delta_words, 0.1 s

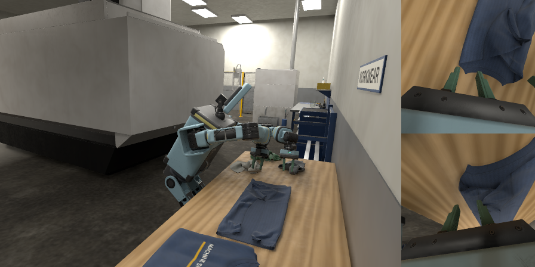R 374 543 1571, -23 88 -41, 85 -2 -52, 40. L 558 538 1523, -14 90 -41, -95 -1 31, 38. Base. Camera 1449, 0 20 98, 100 -2 0

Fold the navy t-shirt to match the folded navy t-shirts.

R right 5 down 11 away 18 tipnear 2 ccw 7 tipleft 3 L left 6 down 13 near 14 tipnear 3 cw 7
